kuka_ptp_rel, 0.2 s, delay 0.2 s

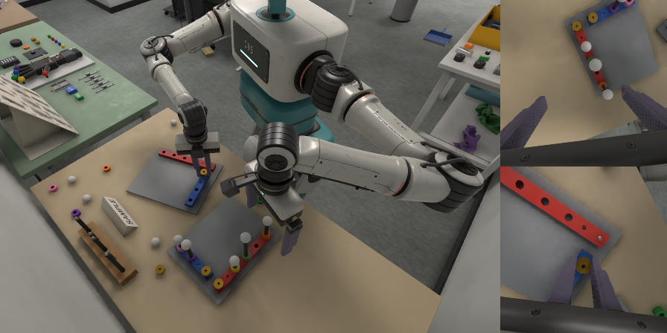R joints 77 6 -95 99 -104 86 -153, 348 46 49, 0 0 -100, -92 39 0, 23. L joints 94 92 -77 126 -81 103 -142, 310 400 228, 0 0 -100, 6 -100 0, 128. Torso joints 346. Base. Camera 489 645 804, -30 -56 -77, -88 47 0

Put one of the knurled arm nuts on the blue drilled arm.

R: PTP_REL {A1 -0.12, A2 -0.10, A3 -0.12, A4 -0.25, A5 -0.10, A6 -0.13, A7 -0.11}
R: GRIP(19.5)
L: PTP_REL {A1 -0.04, A2 -0.03, A3 -0.04, A4 -0.09, A5 -0.03, A6 -0.04, A7 -0.07}
